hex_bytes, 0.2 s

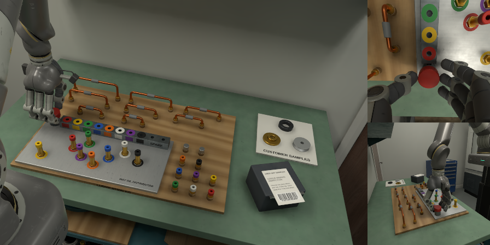R -349 683 804, 1 100 0, -24 0 -97, 42, tips 0 -34 176, 30 31 178, 0 31 178, -30 31 178. Base. Camera 758, 6 65 75, 100 -9 0

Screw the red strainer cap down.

800800800800800800D8180082C7ED8007F47F38007F57F48007F47F3800800800
